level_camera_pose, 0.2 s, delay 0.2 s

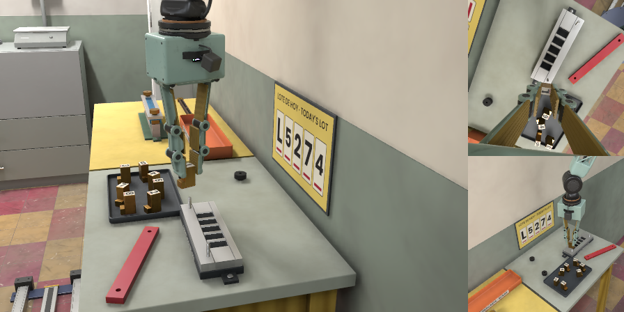R -87 322 827, -1 100 2, -83 0 -55, 21. Camera 443, 0 35 94, 100 0 0
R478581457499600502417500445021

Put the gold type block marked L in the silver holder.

R488588449500600500403500474016
